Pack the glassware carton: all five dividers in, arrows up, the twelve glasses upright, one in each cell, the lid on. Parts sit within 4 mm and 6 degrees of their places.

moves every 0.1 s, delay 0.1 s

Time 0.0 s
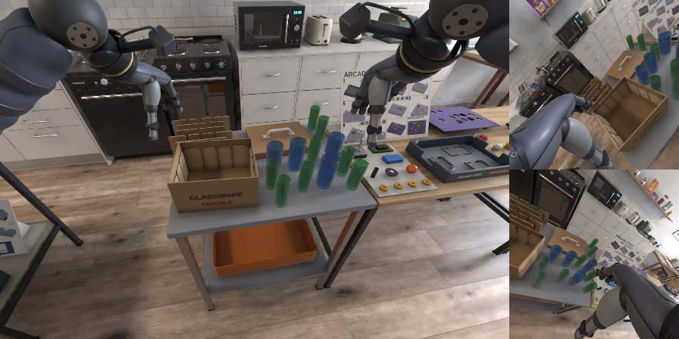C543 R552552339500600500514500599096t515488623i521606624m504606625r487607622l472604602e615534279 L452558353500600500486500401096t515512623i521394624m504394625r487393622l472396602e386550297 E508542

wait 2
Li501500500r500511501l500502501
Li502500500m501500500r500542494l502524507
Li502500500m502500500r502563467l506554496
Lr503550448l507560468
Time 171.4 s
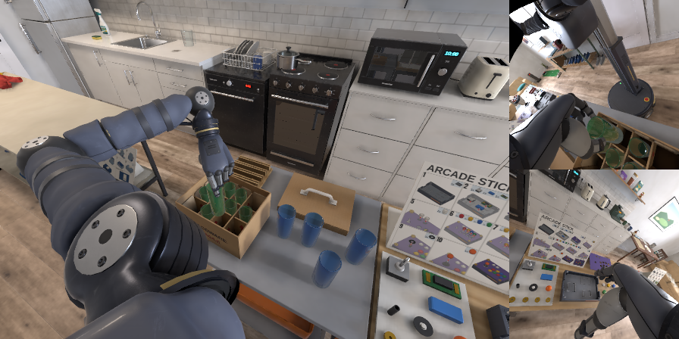C543 R613551242500600500581500559096t515488623i521606624m504606625r487607622l472604602e613538157 L473607348500600500461500592023t515480624i515428625m507455563r490457556l478458551e406565325 E554542

hold
hold
L500509500
L500519500
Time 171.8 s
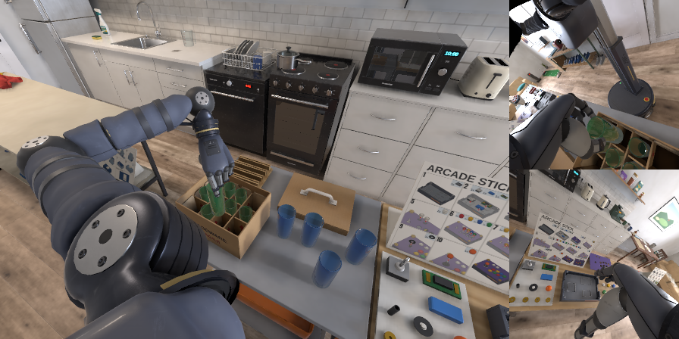C543 R613551242500600500581500559096t515488623i521606624m504606625r487607622l472604602e613538157 L473607349500600500461500592023t515480624i515428625m507455563r490457556l478458551e406565325 E554542

L500524499
L500525500
L500527500e501501501
L500529500e502502502
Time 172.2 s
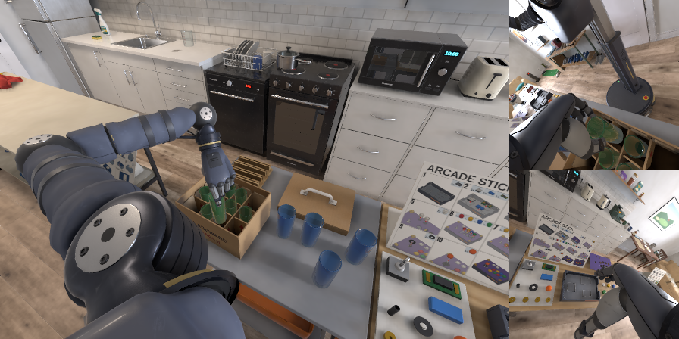C543 R613551242500600500581500559096t515488623i521606624m504606625r487607622l472604602e613538157 L473620348500600500461500592023t515480624i515428625m507455563r490457556l478458551e406564325 E554542

L500531500e503502503
L500532499
L500528499
L500522500
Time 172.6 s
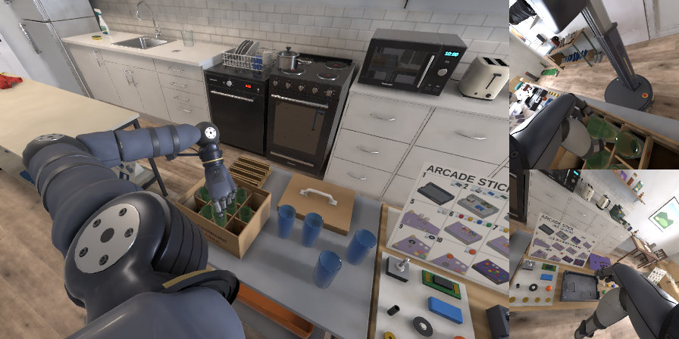C543 R613551242500600500581500559096t515488623i521606624m504606625r487607622l472604602e613538156 L473632348500600500461500592023t515480624i515428625m507455563r490457556l478458551e407565327 E554542

L500518500
L500516499
L500511500e503493505
L500505500
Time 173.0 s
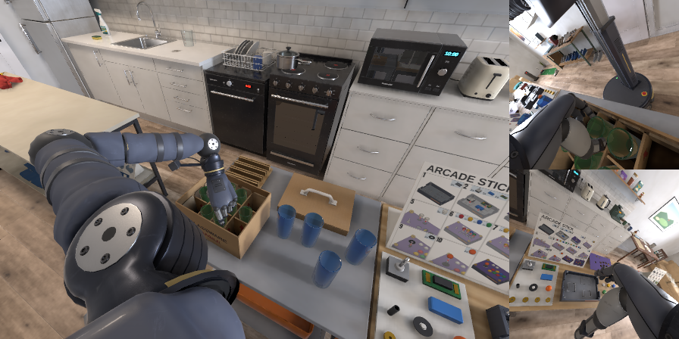C543 R613551242500600500581500559096t515488623i521606624m504606625r487607622l472604602e613538156 L473640348500600500461500592023t515480624i515428625m507455563r490457556l478458551e409563329 E554542

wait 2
L500501500
hold
Lt501489498i501511498
Lt500496500i500504500
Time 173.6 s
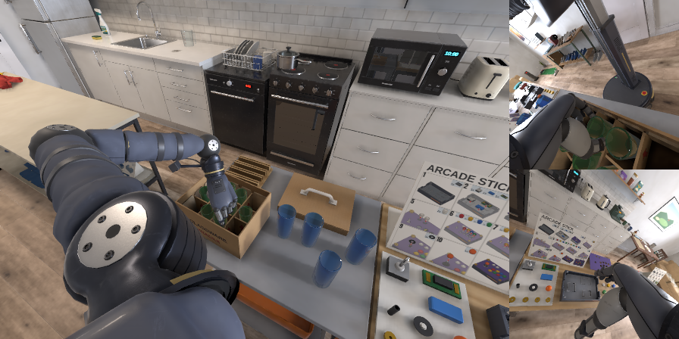C543 R613551242500600500581500559096t515488623i521606624m504606625r487607622l472604602e613538157 L473640349500600500461500592023t516480624i515428625m507455563r490457556l478458551e410562330 E554542

Lt500501500i500499500
Lt500502500i500498500
Lt500503500i500497500
hold
hold
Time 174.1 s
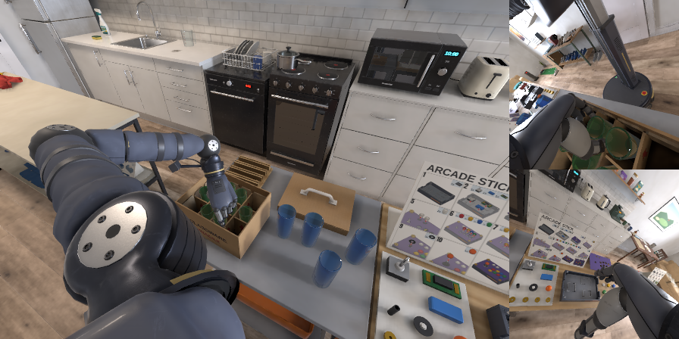C543 R613551242500600500581500559096t515488623i521606624m504606625r487607622l472604602e613538157 L473641348500600500461500592028t516483625i515425626m507455563r490457556l478458551e410562330 E554542

Li500499500m500501505r500501502l500500502
L500498500m500502507r500502506l501502505
L500489500m500502508r500501504l501502506
L500478500t499500500m500500506r500501502l500501503
L502466500500499500500r500502504l500500502
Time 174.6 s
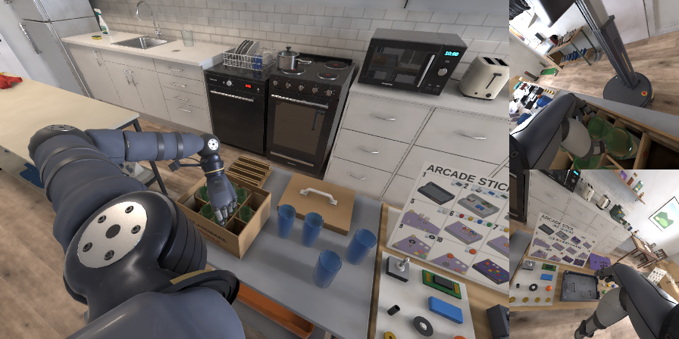C543 R613551242500600500581500559096t515488623i521606624m504606625r487607622l472604602e613538157 L473639348500600500461500592028t516484625i515424626m507457570r490459561l479460555e409562329 E554542

L507460500500498500500m500499502l500500502
L521466500501496498500
L536478501502493496500m500500501r500500502
L546490502503490496500l500501501
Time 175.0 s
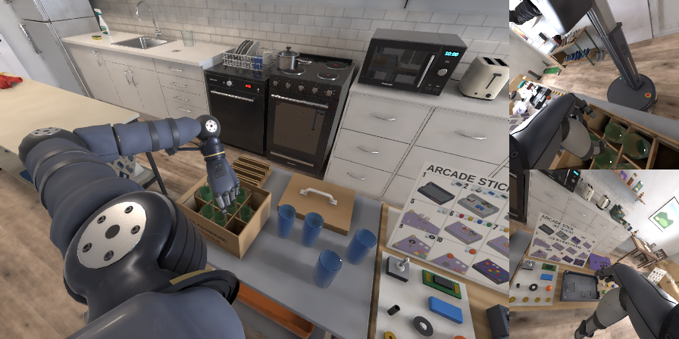C543 R613551242500600500581500559096t515488623i521606624m504606625r487607622l472604602e613538157 L477624349502600501458500591029t515484625i515424626m507456573r490461564l478460558e408562328 E554542

L550498503503489496500r500499501
L550500502503490495500
L549500502503490494500l501500501
L549500501504489494500
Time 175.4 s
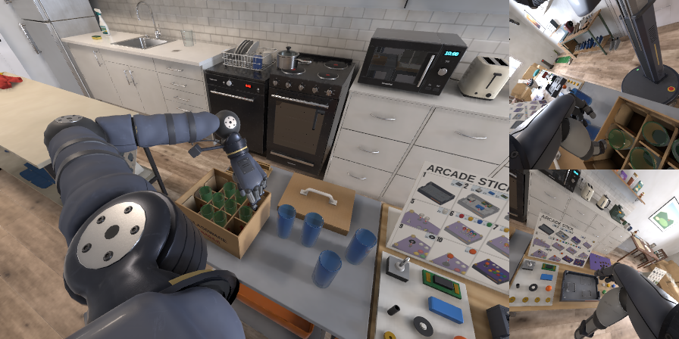C543 R613551242500600500581500559096t515488623i521606624m504606625r487607622l472604602e613537157 L498621350507600506445499584029t515484625i515424626m507456574r490460566l478461559e415559336 E554542

L549502501504489495500
L544506502503490495500
L537511502503492495500
L522517501502495497500
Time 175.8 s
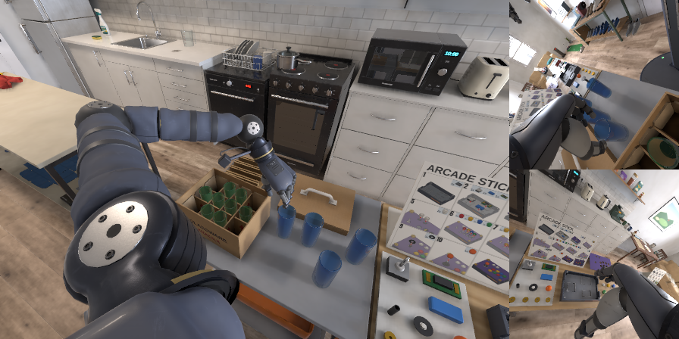C543 R613551242500600500581500559096t515488623i521606624m504606625r487607622l472604602e613538157 L519622351512599512433499574029t515484625i515424626m507456574r490460566l479461560e426556344 E554542

L509520501
L501515500
L500507500
hold
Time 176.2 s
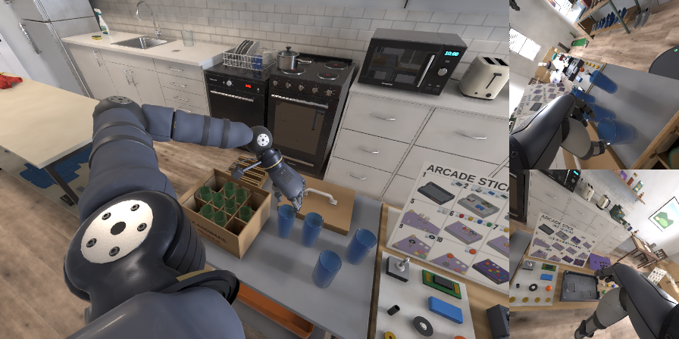C543 R613551242500600500581500559096t515488623i521606624m504606625r487607622l472604602e613537157 L525629351514598514430500571029t515484625i515424626m507456574r490460566l479461560e431556348 E554542

hold
hold
L499504500t500507500i500492500
L499509500t500508500i500491500
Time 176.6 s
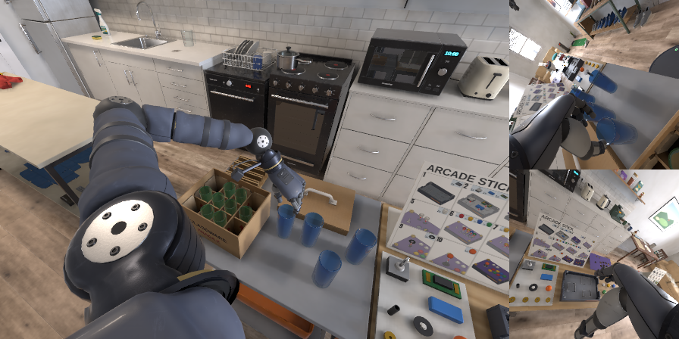C543 R613551242500600500581500559096t515488623i521606624m504606625r487607622l472604602e613538157 L525630351514598514430500571029t515484625i515423626m507456574r490460566l479461560e431556348 E554542

L500511500
L500510500
L500510500
L500509500501500499500
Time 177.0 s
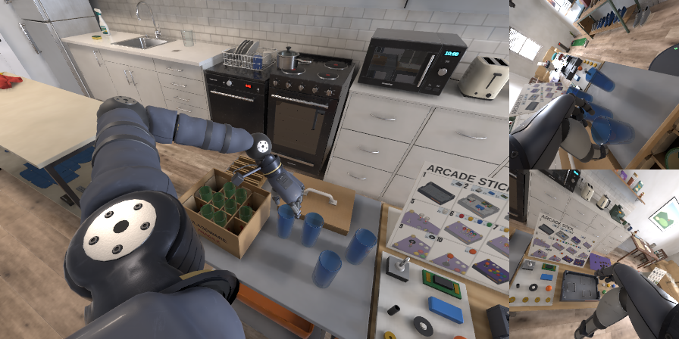C543 R613551242500600500581500559096t515488623i521606624m504606625r487607622l472604602e613538157 L525634351514598514430500571041t515491625i515415626m507456574r490460566l479461560e432556348 E554542

L500509500
L500509500
L500507500
L500505500
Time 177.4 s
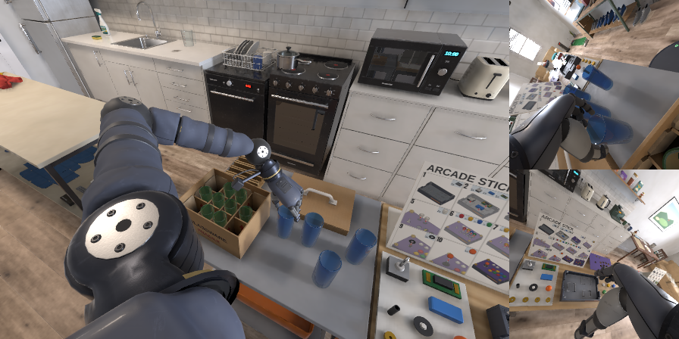C543 R613551242500600500581500559096t515488623i521606624m504606625r487607622l472604602e613538157 L525638351515598515430500571041t515492625i515415626m507456574r490460566l479461560e434556349 E554542

hold
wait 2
Lt500494500i500504500
hold
Li500504500
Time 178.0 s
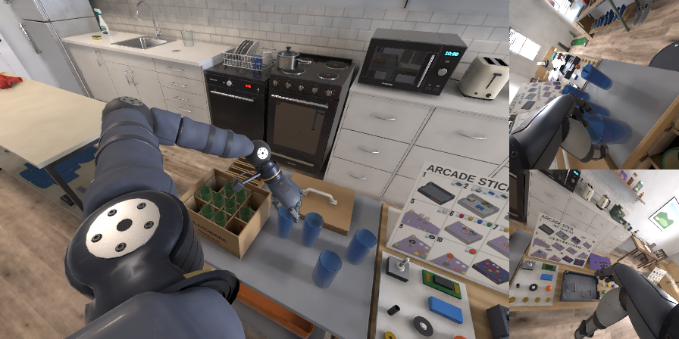C543 R613551242500600500581500559096t515488623i521606624m504606625r487607622l472604602e613538157 L525639351515598515430500571039t515490625i515416626m507456574r490460566l479461560e434557349 E554542

Lt500501500i500504500
Li500500499
Lt501493499i501506499m500500499r500500499l500500499
Lt501486499i501512499m500500497r500500497l500500497
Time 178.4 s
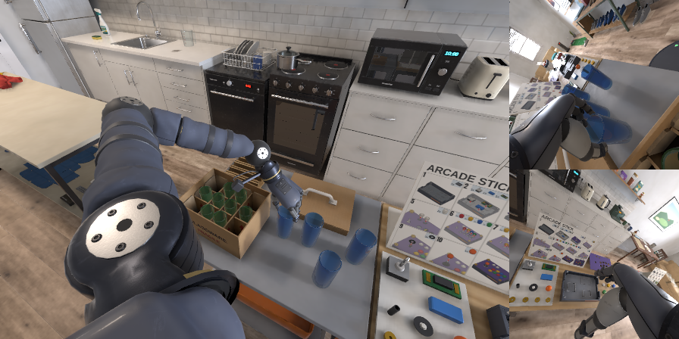C543 R613551242500600500581500559096t515488623i521606624m504606625r487607622l472604602e613538157 L525639351515598515430500571035t515488624i515419625m507456574r490460566l479461560e434557349 E554542

Lt501482498i501517498
L500494500t501484498m500500497r500500497l501500497
L500483500t501481497i502518497m500500497r500500497
L500469500500497500500m500500497l501499498
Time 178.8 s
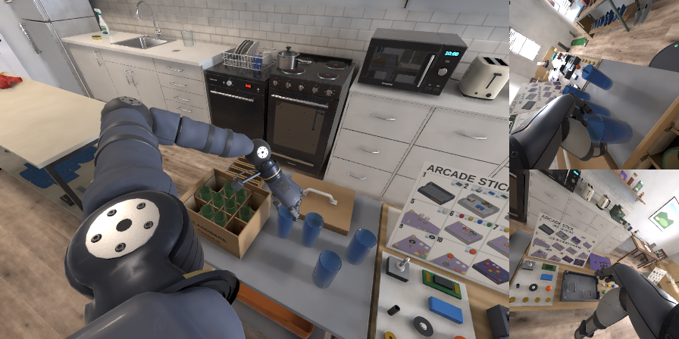C543 R613551242500600500581500559096t515488623i521606624m504606625r487607622l472604602e613537156 L525637351515598515430500571033t515486624i515421625m507456570r490460562l479461556e434557349 E554542

L500457499500493500500t501482497m500500497r500500497l500500498
L500449499500490500500m500500497l500500498
L500447500500487500500m500500497r500500497l500500498
L496449502500484500500
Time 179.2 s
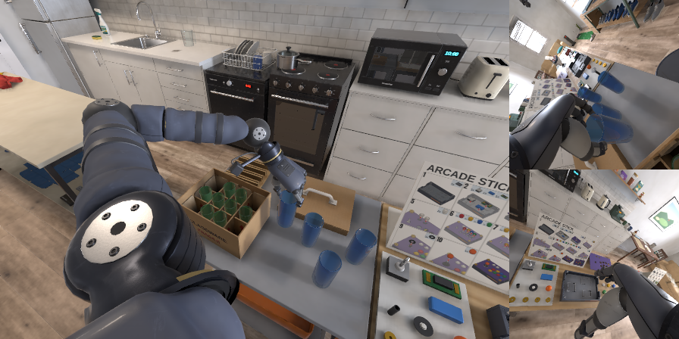C543 R613551242500600500581500559096t515488623i521606624m504606625r487607622l472604602e613538157 L525618351513598517422500562032t515486624i516420625m507456566r491460559l479460554e427556345 E554542

L490453506500483501500m500500497r499499498l500499498
L482460511499482501500e481508485
L473469516499482500500e479512481
L464480520500483500500m500499499r500498499l500499499e474513476
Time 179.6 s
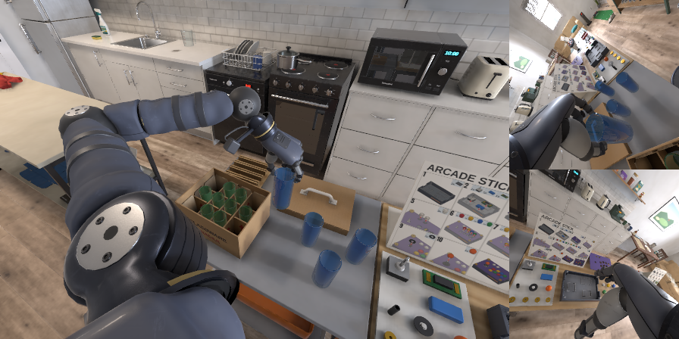C543 R613550242500600500581500559096t515488623i521606624m504606625r487607622l472604602e613537157 L519599355508598519408500540032t515486624i516420625m507456563r490459557l479459552e419557340 E554542

L459491524500484500500e475513474
L455498526500485500500e476515472
L456498526500485500500e479513473
L456499526500485501500e482511475
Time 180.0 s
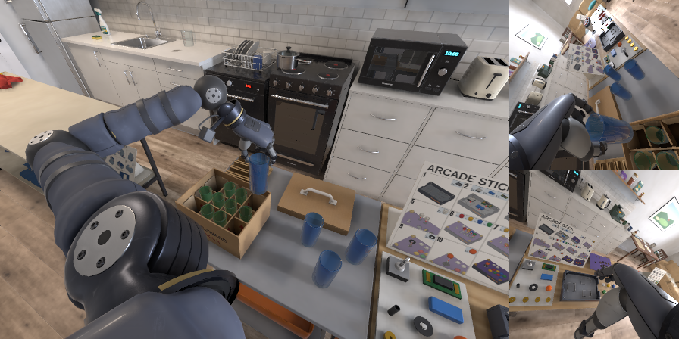C543 R613551242500600500581500559096t515488623i521606624m504606625r487607622l472604602e613538157 L501596365504598520401501517033t515486624i516420625m507455562r490458556l478458551e408564328 E554542

L455499527500485501500e486509478
L456499526500485501500e488508480
L457499526500485500500e490506482
L459500524500486501500e492505485
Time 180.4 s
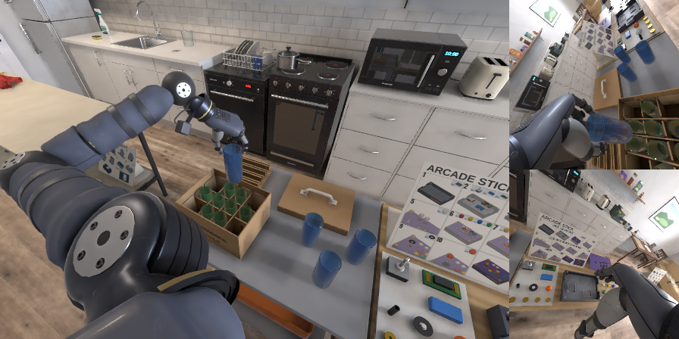C543 R613551242500600500581500559096t515488623i521606624m504606625r487607622l472604602e613538157 L481596377499598520400501494033t515486624i516420625m507455562r490458556l478458551e402568318 E554542

L463500522501488501500
L471504517501491500500
L480511511500493500500
L489515506500496501500
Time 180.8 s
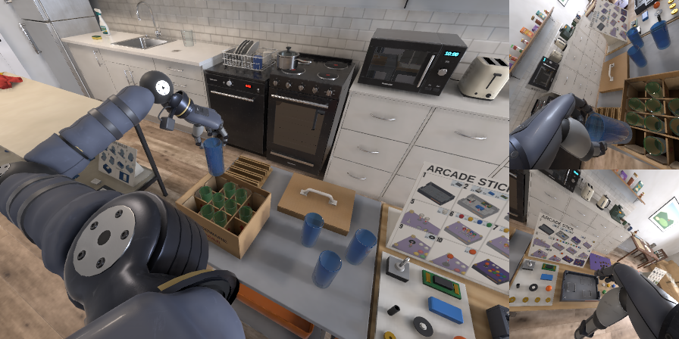C543 R613551242500600500581500559096t515488623i521606624m504606625r487607622l472604602e613538156 L466598386496598520402501478033t515486624i516420625m507455562r490458556l478458551e399570313 E554542

L496515503
L500511501
L501507499
hold
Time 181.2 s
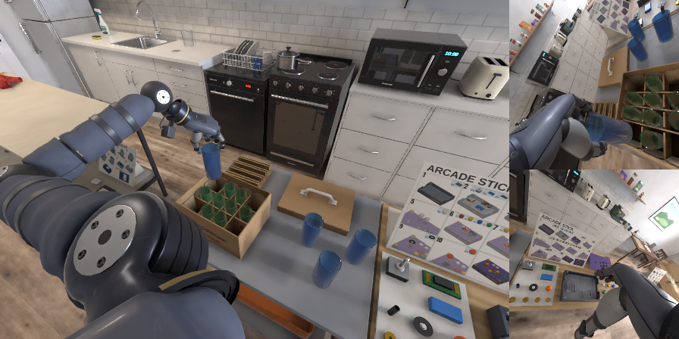C543 R613551242500600500581500559096t515488623i521606624m504606625r487607622l472604602e613538156 L464604387495598520403500476033t515486624i516420625m507455562r490458556l478458551e398570311 E554542

L500500499
hold
hold
L499509501
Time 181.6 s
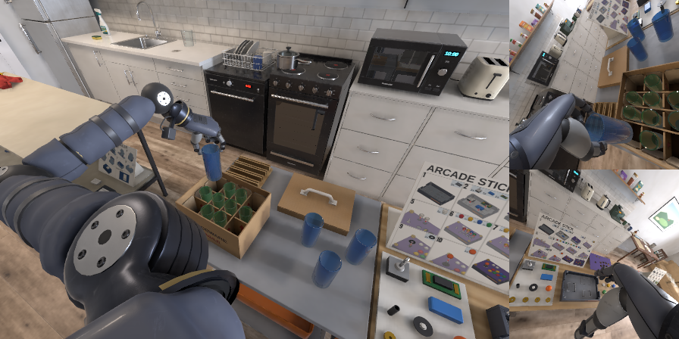C543 R613551242500600500581500559096t515488623i521606624m504606625r487607622l472604602e613538156 L464604387495598520403500476033t515486624i516420625m507455562r490458556l478458551e398570311 E554542

L498519501e500506497
L498524501
L499525501
L500527500
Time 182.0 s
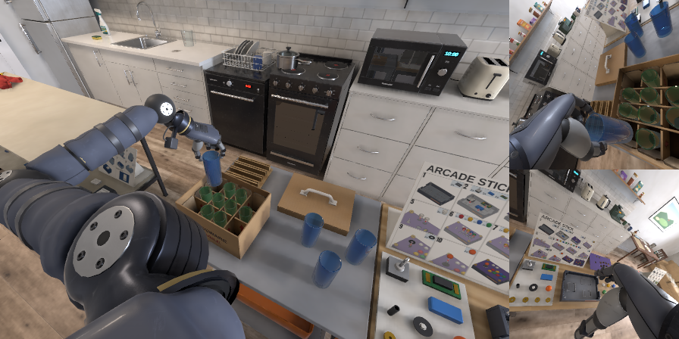C543 R613551242500600500581500559096t515488623i521606624m504606625r487607622l472604602e613538156 L464613387495598520403500476033t515486624i516420625m507455562r490458556l478458551e398572310 E554542

L500528499
L500531499e501508498
L500532500
L500528500
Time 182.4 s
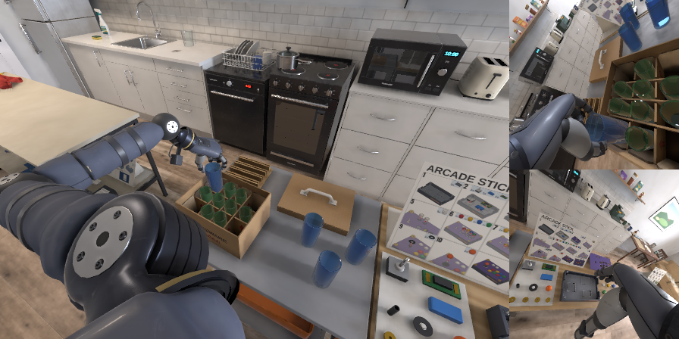C543 R613551242500600500581500559096t515488623i521606624m504606625r487607622l472604602e613538157 L464626387495598520403500476033t515486624i516420625m507455562r490458556l478458551e398573309 E554542

L500522499
L500518499
L500516500
L500511500
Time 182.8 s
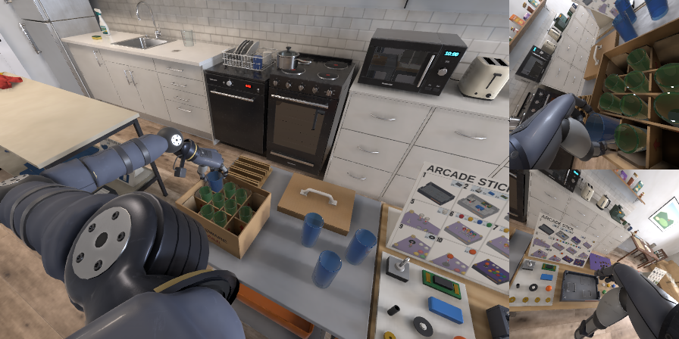C543 R613551242500600500581500559096t515488623i521606624m504606625r487607622l472604602e613538156 L464636387495598520403500476033t515486624i516420625m507455562r490458556l478458551e399575310 E554542

L500505500
L500501500
hold
hold
hold
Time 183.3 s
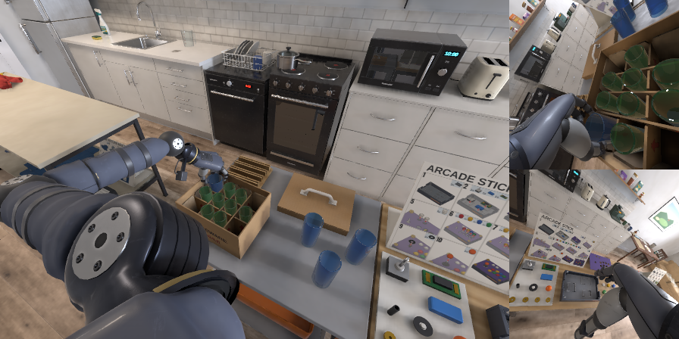C543 R613551242500600500581500559096t515488623i521606624m504606625r487607622l472604602e613538157 L464638387495598520403500476033t515486624i516420625m507455562r490458556l478458551e399576310 E554542

L500501500t501491499i500509499
Lt500499500i500500501
Lt500501500i500498500
Lt500503500i501498500
Lt500502500
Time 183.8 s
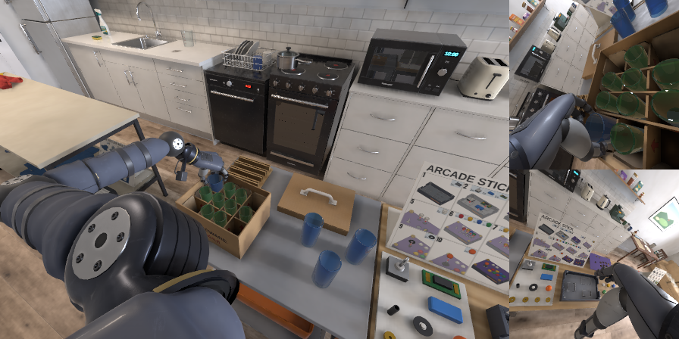C543 R613551242500600500581500559096t515488623i521606624m504606625r487607622l472604602e613538157 L464638387495598520403500476036t515488624i516418625m507455562r490458556l478458551e399576310 E554542

Li500499500
L500494500
L500483500e499500498
L503471499t499501500e498497498
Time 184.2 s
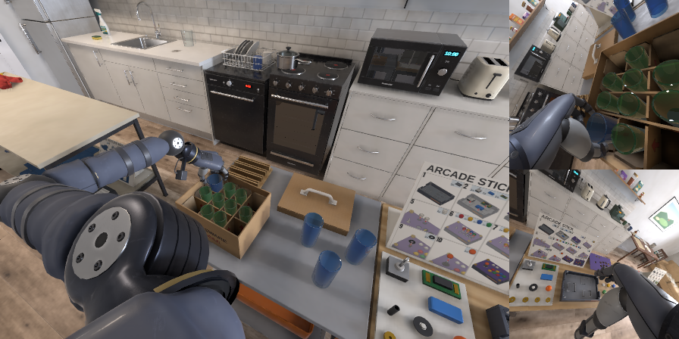C543 R613551242500600500581500559096t515488623i521606624m504606625r487607622l472604602e613538157 L464637387495598520403500476037t516489624i516417625m507455562r490458556l478458551e399575310 E554542

L508461496499502500500e499493502
L519465490497505500500m500501504r500500503l500501503e502490509
L534479483495507500500m500501506r500501504e506491516
L544492478493509501500i499500500m500500507r500503504l501502506e510493522
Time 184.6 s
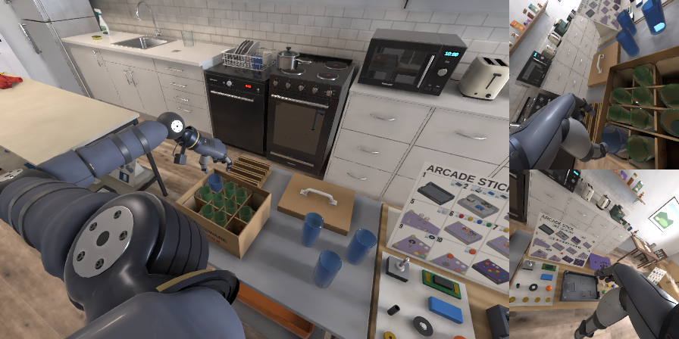C543 R613551242500600500581500559096t515488623i521606624m504606625r487607622l472604602e613538157 L470622384496598518402499480038t515489624i516417625m507456565r490458558l478459552e399573311 E554542

L547498477492510501500m500500506r500501505
L547500477493511500500m500500505r500501504l500500503
L546500477493511500500m500500504r500499503l500500502
L546499477493510500500r500500502l500500502
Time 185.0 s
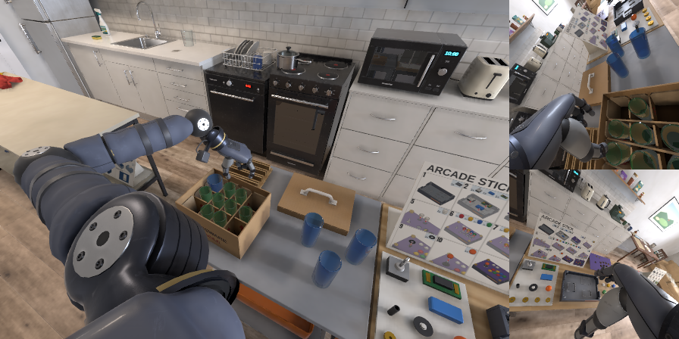C543 R613551242500600500581500559096t515488623i521606624m504606625r487607622l472604602e613538156 L490621374497600508400497496038t515489624i515417625m507456572r490460563l478460557e404568322 E554542

L546500477493510500500r500500502
L546500477493510500500
L546500477493510500500
L546500477493510500500
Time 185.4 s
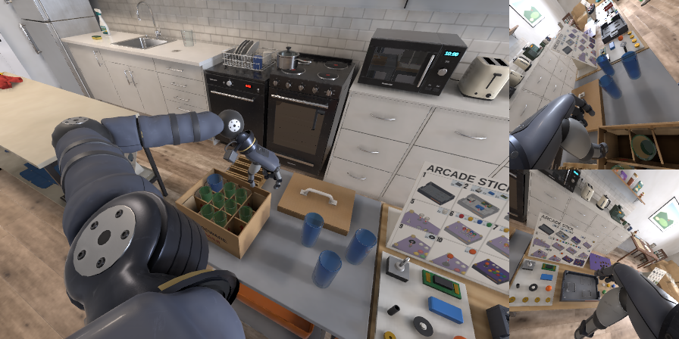C543 R613551242500600500581500559096t515488623i521606624m504606625r487607622l472604602e613538157 L510621364496600498401496512038t515489624i515417625m507456574r490460566l479460559e416561336 E554542

L546500477493510500500
L547500477493510500500
L547500477493510500500
L544502478493510500500
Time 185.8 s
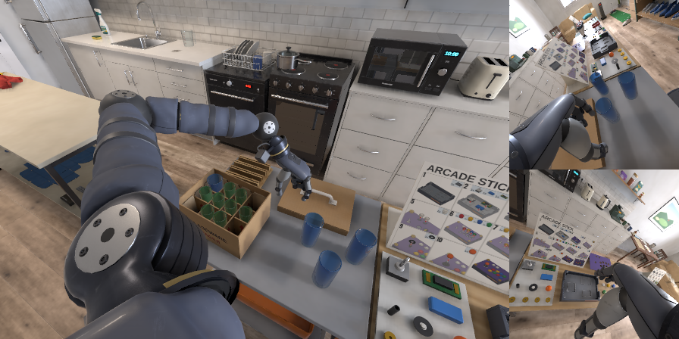C543 R613551242500600500581500559096t515488623i521606624m504606625r487607622l472604602e613538157 L530621353494599488404498527038t515489624i515417625m507456574r490460566l479460559e434553349 E554542

L540506480494509500500
L530512485496506500500
L515519492498503499500e522502505
L504518497
